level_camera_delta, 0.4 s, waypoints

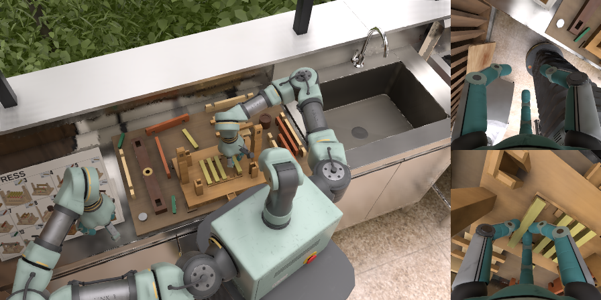R 33 1276 843, 10 99 3, -93 11 -34, 13, tips 0 -19 146, 9 8 144, -9 8 144. L -326 1044 467, 0 100 0, 23 0 97, 56, tips 0 35 147, 31 -18 147, -31 -18 147. Base. Camera 1352, 0 82 57, 100 0 0

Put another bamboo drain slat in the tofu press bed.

R500509498496500503488t500508497i497495498m503495498 L500500500500500500499t500500500i500501500m500500500 B500500500
